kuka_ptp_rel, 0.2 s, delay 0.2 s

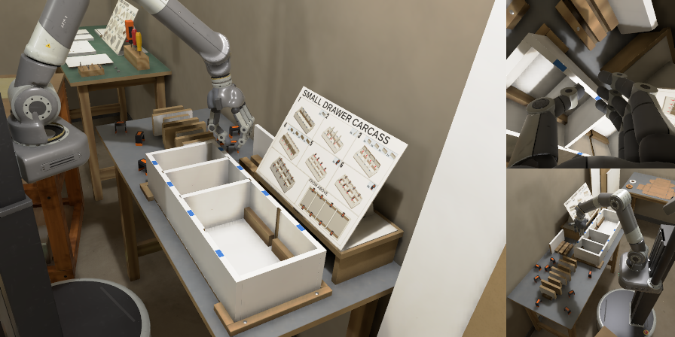R joints 16 22 -17 109 -13 45 19, 518 -311 201, 10 -20 -97, 47 -85 23, 21, tips 0 -23 176, 30 21 178, 0 21 178, -30 21 178. Torso joints 763. Base. Camera -378 -1221 835, 64 58 -50, 69 -72 5

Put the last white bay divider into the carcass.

PTP_REL {A1 1.27, A2 3.35, A3 3.10, A4 -5.29, A5 0.16, A6 1.25, A7 -7.06}
GRIP(22.1)
